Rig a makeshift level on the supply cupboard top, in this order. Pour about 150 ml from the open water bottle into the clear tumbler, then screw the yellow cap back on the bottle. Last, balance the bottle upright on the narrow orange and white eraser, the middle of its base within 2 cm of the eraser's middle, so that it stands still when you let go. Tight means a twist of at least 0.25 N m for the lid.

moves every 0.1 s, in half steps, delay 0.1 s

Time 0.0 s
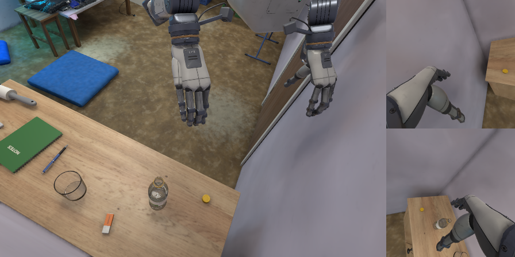C553 R513592339499600500535500406096t515488623i521606624m504606625r487607622l472604602e486576418 L594597359500600501465499594096t515512623i521394624m504394625r487393622l472396602e624590418

hold
R496500499499502494500
R487502496498506486500
R477506491497514476500
R468508486493520465500
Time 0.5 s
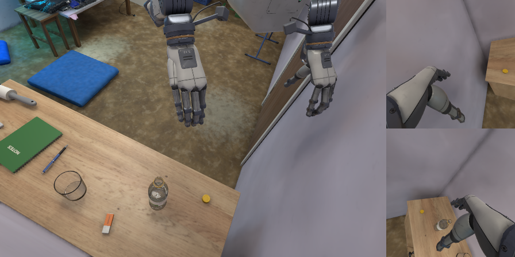C553 R511592339506600499532497405096t515488623i521606624m504606625r487607622l472604602e487577419 L594597359500600501465499594096t515512623i521394624m504394625r487393622l472396602e624590418

R460510483492524457500
R456512483492524453500
R455512481492526451500
R455514481491526449500
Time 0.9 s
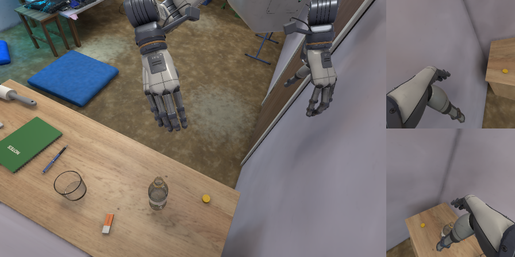C553 R504594335539592489511484402096t515488623i521606624m504606625r487607622l472604602e493584422 L594597359500600501465499594096t515512623i521394624m504394625r487393622l472396602e624590418

R458516483492526451500
R458516483494528450500
R458514483494526450500
R458516483491526449500
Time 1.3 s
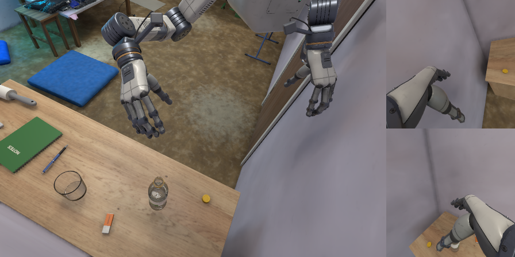C553 R496596331567570474484479404096t515488623i521606624m504606625r487607622l472604602e499589422 L594597359500600501465499594096t515512623i521394624m504394625r487393622l472396602e624590418

R460518483491528449500
R462518483491528449500
R462518483491526449500
R462518483492526451500
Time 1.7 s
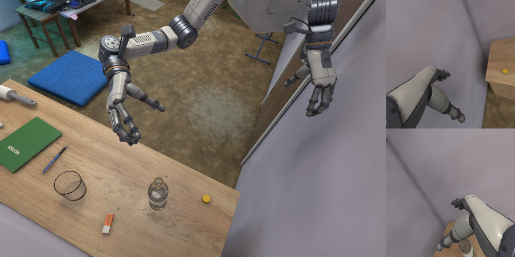C553 R487599326581537454457483411096t515488623i521606624m504606625r487607622l472604602e505592417 L594597359500600501465499594096t515512623i521394624m504394625r487393622l472396602e624590418

R466516484494526454500
R472516487495522458500
R478512489496516468500
R485508492497512480500
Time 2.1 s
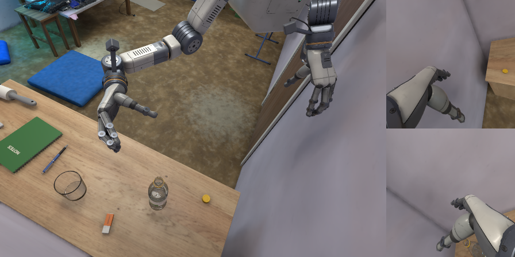C553 R480601322579506439440496420096t515488623i521606624m504606625r487607622l472604602e509594412 L594597359500600501465499594096t515512623i521394624m504394625r487393622l472396602e624590418

R494504497498506488500
hold
hold
hold
R498504500 L500504500
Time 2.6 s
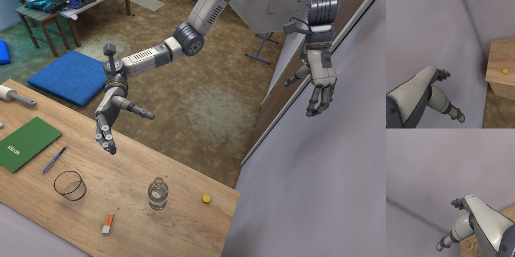C553 R479601321577500436436500423096t515488623i521606624m504606625r487607622l472604602e510594411 L594597359500600501465499594096t515512623i521394624m504394625r487393622l472396602e624590418

R498512500e500514498 L500514500e500514500
R500520500e502526500 L500522500e500524498
R502530500e502534502 L500528500e500530498
R500538500e500536500 L500536500e500536500
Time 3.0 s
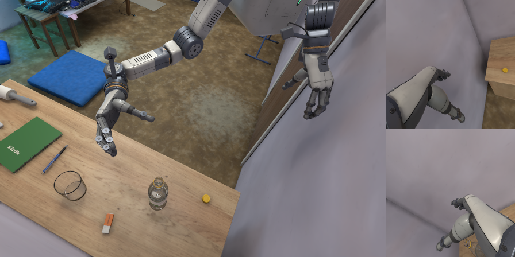C553 R479605321577500436436500423096t515488623i521606624m504606625r487607622l472604602e511597411 L594600359500600501465499594096t515512623i521394624m504394625r487393622l472396602e624593418

R500546500e500540500 L500546500e500542502
R500548498e500540498 L500550500e501544506
R500548498e500540498 L500548500e501544504
R500544500e500540498 L500544500e500542502
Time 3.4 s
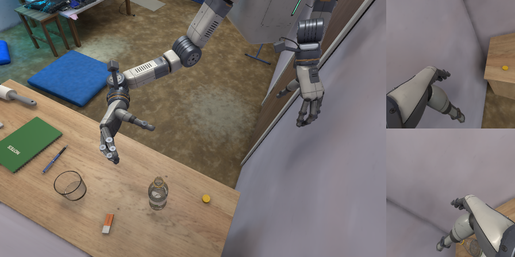C553 R479615321577500436436500423096t515488623i521606624m504606625r487607622l472604602e510605410 L594610359500600501465499594096t515512623i521394624m504394625r487393622l472396602e624602419

R500542500e500540500 L500542500e500540500
R500540500e500542500 L500542500e500540500
R500540500e500542502 L500542500e500542500
R500538500e502542502 L500538500e500540498
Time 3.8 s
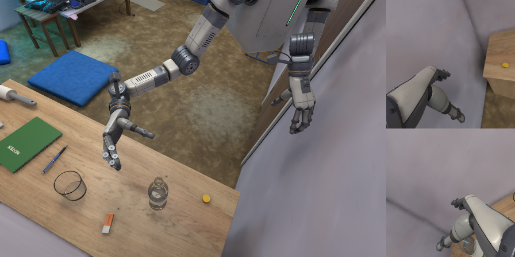C553 R479624321577500437437500423096t515488623i521606624m504606625r487607622l472604602e510614410 L594620359500600501465499594096t515512623i521394624m504394625r487393622l472396602e624611419

R500542500e502542500 L500540500e500542498
R500542500e500542500 L500542500e500542500
R500542500e500542502 L500542500e500542500
R500542500e500542500 L500542500e500542500
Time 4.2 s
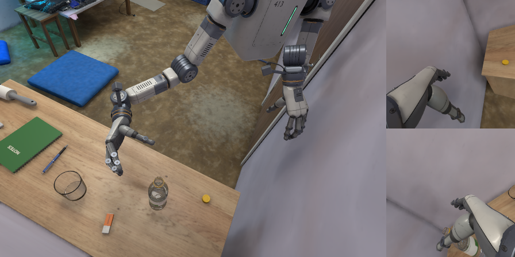C553 R479633321577500437437500423096t515488623i521606624m504606625r487607622l472604602e510623410 L594629359500600501465499594096t515512623i521394624m504394625r487393622l472396602e624620419

R500540500e500542500 L500540500e500540498
R500542500e500542500 L500542500e500542500
R500542500e500542502 L500540500e500542500
R500542500e500542500 L500542500e500542500
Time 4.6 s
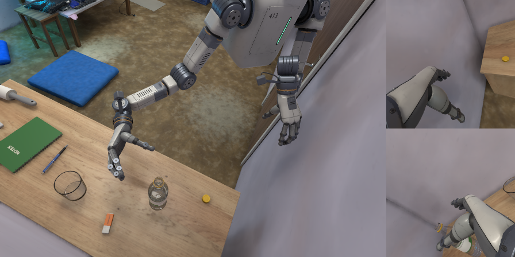C553 R479643321577500437437500423096t515488623i521606624m504606625r487607622l472604602e510633410 L594638359500600501465499594096t515512623i521394624m504394625r487393622l472396602e624630419

R498542500e500542500 L500542500e500542500
R498544500e500544500 L500544500e500544500
R500540500e502544502 L500540500e500542498
R500542500e502542502 L500542500e500542500
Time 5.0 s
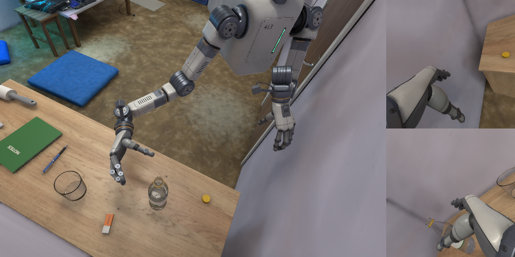C553 R478652321577500436436500423096t515488623i521606624m504606625r487607622l472604602e510642410 L594648359500600501465499594096t515512623i521394624m504394625r487393622l472396602e624639419

R500544500e502542500 L500544500e500542502
R500542500e500542500 L500542500e500542500
R500542500e500542502 L500542500e500542500
R500542500e500542502 L500540500e500542500
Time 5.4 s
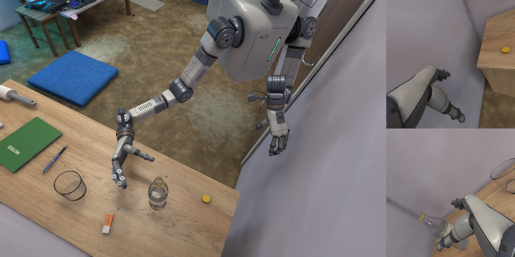C553 R479661321577500436436500423096t515488623i521606624m504606625r487607622l472604602e510651410 L594657359500600501465499594096t515512623i521394624m504394625r487393622l472396602e624648419

R500542500e502542500 L500540500e500542500
R500538500e502542502 L500538500e500540498
R500532500e502542504 L500532500e497538494
R500524500e501538504 L500524500e497532494
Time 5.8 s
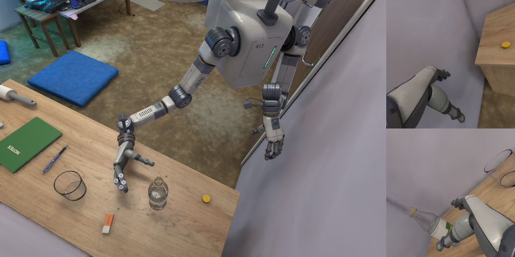C553 R479670321577500436436500423096t515488623i521606624m504606625r487607622l472604602e510661410 L594665359500600501465499594096t515512623i521394624m504394625r487393622l472396602e624657419

R500516500e500522502 L500516500e499518496
Le500506500
hold
R500502500 L500502500
hold
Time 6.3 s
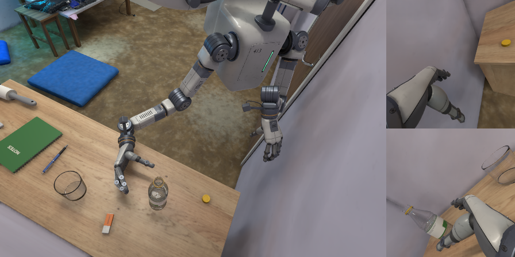C553 R479673321577500437437500423096t515488623i521606624m504606625r487607622l472604602e510666411 L594668359500600501465499594096t515512623i521394624m504394625r487393622l472396602e624662418

hold
R511502493t500504501i500496501m500495500r500495500l500497502
R526502485
R539502475t500504501i500496501m500495500r500495500l500497502
R548502468t500506501i500497501m500500501r500498500
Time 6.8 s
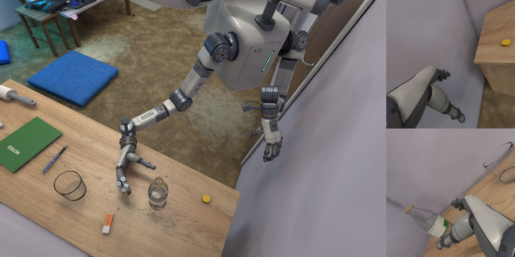C553 R481673320577500436436500423096t515491624i521602625m504602625r488602622l472602604e512667410 L594668359500600501465499594096t515512623i521394624m504394625r487393622l472396602e624662418

R546502466498502500500t500502500i500499500m500499500
R542502468t500505500i500496500m500496500r500495500l500496502
R540502469t500504500m500496500
R540502469i500496500m500496500r500495500
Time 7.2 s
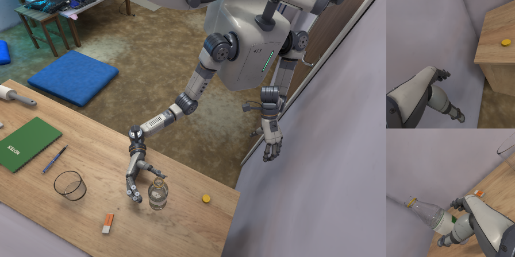C553 R491673313577500436436500423089t515496624i521599626m504600626r488599622l472600605e519668408 L594668359500600501465499594096t515512623i521394624m504394625r487393622l472396602e624662418

R539502471t499500500i500501500m500501500l501497501
R537500471t500505500i500499500m500499499
R529500476t500501500i500498500m500497500
R518500484t500504500i500498500m500498500
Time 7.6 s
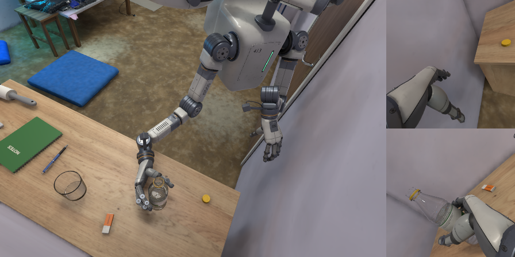C553 R499673306577500436436500423083t515499625i521597626m504598625r488595622l473595607e524669405 L594668359500600501465499594096t515512623i521394624m504394625r487393622l472396602e624662418

R509500493t500498500i500499500m500497500
hold
Rm500499500
Rt500504500i500497500m500495500r500495500l500489502
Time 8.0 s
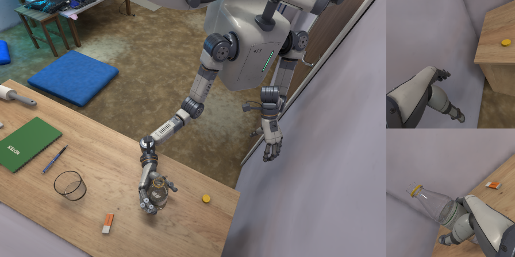C553 R502673304577500436436500423079t515500625i521594626m504594625r488595622l473595607e525669404 L594668359500600501465499594096t515512623i521394624m504394625r487393622l472396602e624662418

Rt500504500m500495500l500488502
Ri500497500m500495500r500495500l500492502
Rt500503500i500497500m500495500r500495500l500501501
Rt500504500i500497500m500495500r500495500
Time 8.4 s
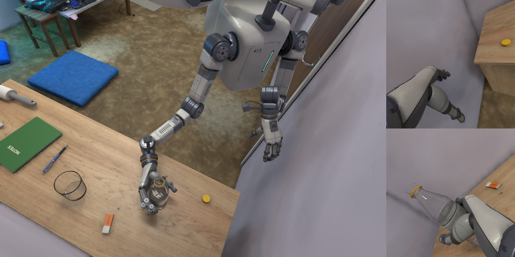C553 R502673304577500436436500423072t515503625i521591626m504589625r488590622l473585609e525669404 L594668359500600501465499594096t515512623i521394624m504394625r487393622l472396602e624662418

Ri500497500m500495500r500495500l500501500
Rt500504500i500497500m500495500r500495500
Rt500504500i500497500m500495500r500495500l500501500
Rt500504500i500497500m500495500r500495500l500501500
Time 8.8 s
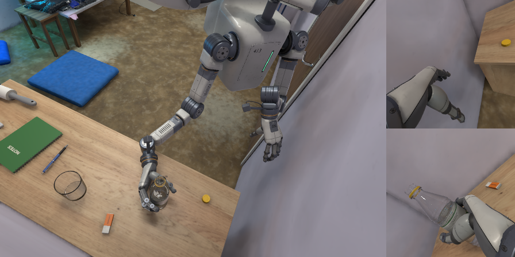C553 R502673304577500436436500423063t515507625i521588626m504583625r488583622l473587609e525669404 L594668359500600501465499594096t515512623i521394624m504394625r487393622l472396602e624662418

Rt500504500i500496500m500495500r500495500
Rt500504500m500495500r500495500
Rt500504500i500496500m500495500r500495500
Rt500504500i500496500m500495500r500495500
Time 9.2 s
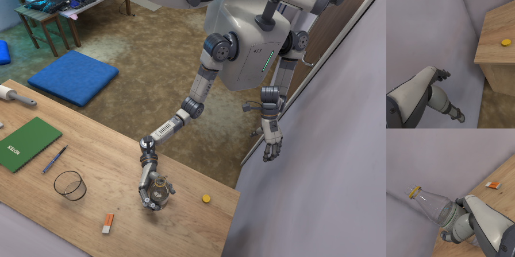C553 R502673304577500436436500423053t515512625i521583626m504576625r488577622l473588609e525669404 L594668359500600501465499594096t515512623i521394624m504394625r487393622l472396602e624662418

Rt500499500i500496500m500495500r500495500
Ri500495500m500495500r500498500
Ri500495500m500495500r500501500
Ri500494500m500495500r500501500
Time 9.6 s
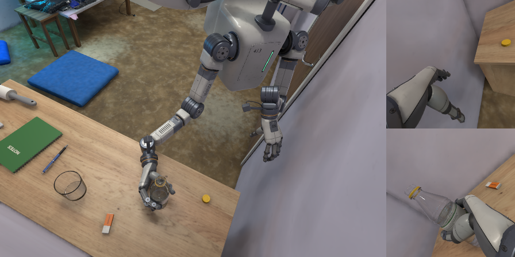C553 R502673304577500436436500423047t515512625i521578626m504570625r488573622l473588609e525669404 L594668359500600501465499594096t515512623i521394624m504394625r487393622l472396602e624662418

Ri500494500m500495500
Ri500494500m499500500
Rt500506499i500498499m500499499r500499500
Rt501512499i500497499m500498499
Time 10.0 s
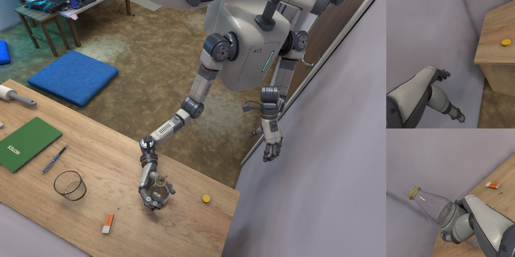C553 R502673304577500436436500423043t515511625i521572626m504566626r488574622l473588609e525669404 L594668359500600501465499594096t515512623i521394624m504394625r487393622l472396602e624662418

Rt501516498i500495498m500496498r500498499
Ri500494499r500498499
Rt500512499i500491499m500493499
Rm500493499
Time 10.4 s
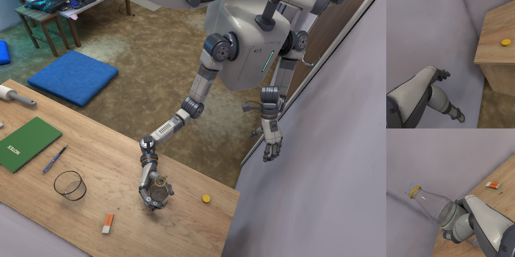C553 R502673304577500436436500423036t515518624i521571625m504566625r488572621l473588609e525669404 L594668359500600501465499594096t515512623i521394624m504394625r487393622l472396602e624662418

hold
hold
R500484500
R496468502500502502500
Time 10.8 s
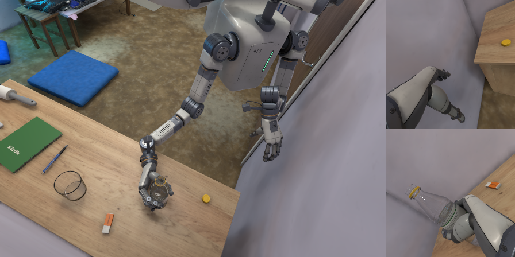C553 R502673304577500436436500423034t515518624i521569625m504564626r488572621l473588609e525669404 L594668359500600501465499594096t515512623i521394624m504394625r487393622l472396602e624662418

R473462511503510508500
R450470522506520513500
R435484528506526515500
R432496533508530517500
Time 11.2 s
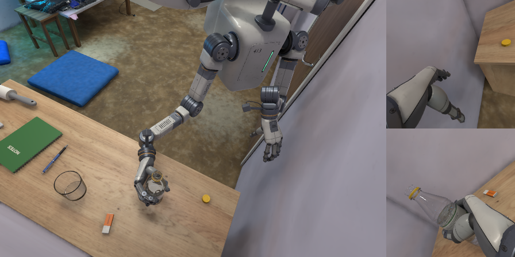C553 R496668306571505430430498428033t514518624i521569625m503564626r488572621l473588609e524670408 L594668359500600501465499594096t515512623i521394624m504394625r487393622l472396602e624662418

R432502533508530519500t503511499i500494499m501495498r500499500
R430504533508530519500
R431504531508530517500
R429504531508530519500
